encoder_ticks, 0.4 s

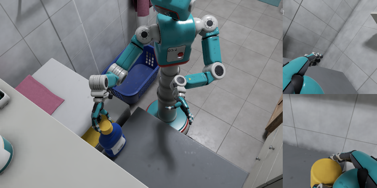R joints 59 44 9 80 34 -86 53, 447 -370 261, 58 41 -71, 59 -81 0, 43, tips 10 11 82, 15 64 83, 3 63 83, -7 29 37, -14 28 33. L joints 62 5 -70 94 -25 -72 161, 447 -92 222, 70 -71 -3, -71 -70 0, 63, tips 10 25 69, 14 -88 70, 3 -88 71, -8 -89 68, -21 -84 53. Torso joints 379. Camera 843 -252 1085, -52 4 -85, 16 98 -6
2714,2545,2146,2960,2440,1075,2647,43,10,11,82,15,64,83,3,63,83,-7,29,37,-14,28,33,2750,2101,1252,3119,1758,1231,3879,63,10,25,69,14,-88,70,3,-88,71,-8,-89,68,-21,-84,53,379

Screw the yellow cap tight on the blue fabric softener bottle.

2716,2544,2145,2951,2440,1079,2644,49,10,6,81,14,67,83,3,67,83,-7,29,37,-14,28,34,2751,2098,1252,3115,1759,1233,3880,63,10,25,69,14,-88,70,2,-88,70,-8,-89,68,-21,-84,54,379
